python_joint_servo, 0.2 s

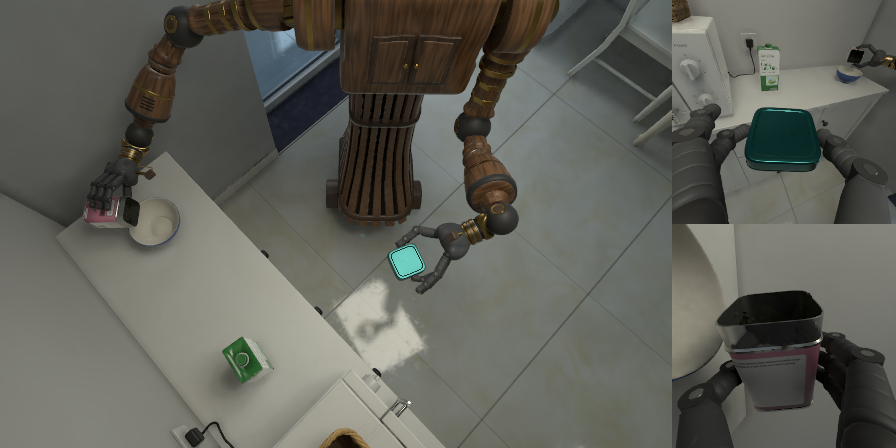R joints -34 64 58 50 47 33, 416 -792 141, 98 -20 -2, 0 -10 100, 68, tips 0 -49 145, 23 36 147, 0 37 147, -23 37 147. L joints 10 -4 106 -121 82 -148, 567 14 216, 35 -87 -35, -93 -37 0, 74, tips 0 46 145, 23 -77 145, 0 -46 146, -23 -77 145. Torso joints 808. Camera 828 -159 1249, -32 -1 -95, -2 100 0
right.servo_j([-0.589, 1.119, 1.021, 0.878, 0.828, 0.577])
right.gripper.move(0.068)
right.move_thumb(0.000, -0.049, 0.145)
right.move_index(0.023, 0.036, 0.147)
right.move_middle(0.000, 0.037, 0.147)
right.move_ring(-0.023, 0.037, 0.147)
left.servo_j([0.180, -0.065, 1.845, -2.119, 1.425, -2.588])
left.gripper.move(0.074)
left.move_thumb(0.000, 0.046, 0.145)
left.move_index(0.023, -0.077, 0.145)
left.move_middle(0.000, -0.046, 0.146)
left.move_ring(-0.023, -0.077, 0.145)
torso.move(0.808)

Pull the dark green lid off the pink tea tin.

right.servo_j([-0.608, 1.119, 1.043, 0.921, 0.852, 0.438])
right.gripper.move(0.052)
right.move_thumb(0.000, -0.020, 0.141)
right.move_index(0.023, 0.021, 0.144)
right.move_middle(0.000, 0.021, 0.144)
right.move_ring(-0.023, 0.021, 0.144)
left.servo_j([0.180, -0.065, 1.847, -2.119, 1.425, -2.587])
left.gripper.move(0.059)
left.move_thumb(0.000, 0.002, 0.131)
left.move_middle(0.000, 0.017, 0.118)
